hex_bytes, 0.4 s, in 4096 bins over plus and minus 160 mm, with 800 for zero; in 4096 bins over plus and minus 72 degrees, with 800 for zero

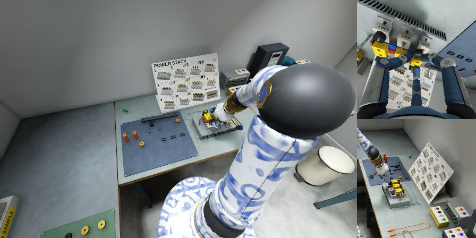R 188 566 487, -15 91 39, -98 -9 -18, 25, tips 0 -21 146, 18 11 146, -18 11 146. Base. Camera 690, 0 76 65, 100 0 0

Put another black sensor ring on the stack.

8387DE8476E87A9634D24800800800800800800800800800800800800
